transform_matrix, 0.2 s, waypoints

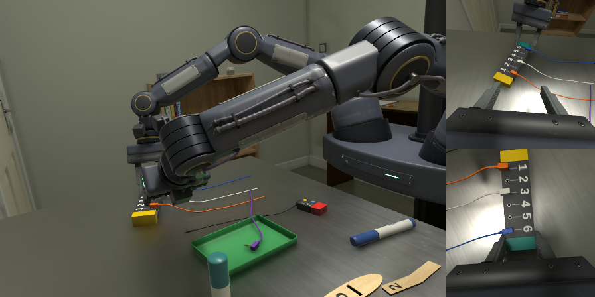R 675 -250 18, 13 35 -93, 94 -34 0, 50. L 680 -49 79, 0 -79 -61, -100 -1 0, 76. Camera 810 555 329, -38 -89 -27, -91 41 -9
right matrix: 0.312 0.942 0.128 0.675 0.874 -0.337 0.349 -0.250 0.372 0.003 -0.928 0.018; gripper: 0.050
left matrix: 0.006 -1.000 0.002 0.680 -0.612 -0.006 -0.791 -0.049 0.791 0.004 -0.612 0.079; gripper: 0.076

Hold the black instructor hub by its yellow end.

right matrix: 0.219 0.972 0.087 0.677 0.902 -0.236 0.362 -0.248 0.372 -0.001 -0.928 0.018; gripper: 0.040
